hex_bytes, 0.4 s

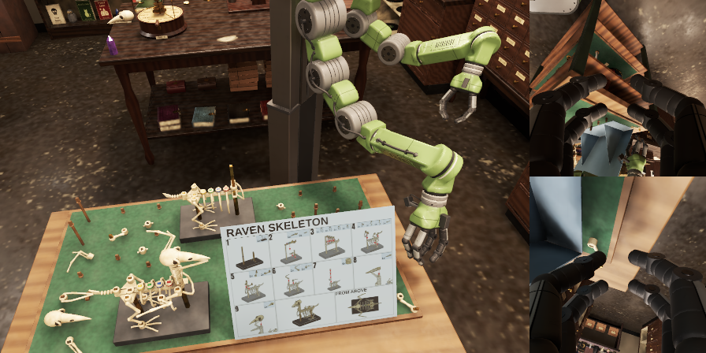R 378 863 597, -9 91 -41, 90 25 36, 22, tips 18 -19 146, 18 19 147, -18 19 147, -18 -19 147. L 610 787 1102, -28 89 -37, 81 1 -59, 24, tips 18 20 147, 18 -20 146, -18 -19 146, -18 19 146. Base. Camera 979, -3 69 73, 100 4 0

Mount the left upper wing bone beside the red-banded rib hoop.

7866CDA2D8797F78A4D26800800800800800800800800800800800800800800800800800800CFD800800800800800800800800800800800800800800800
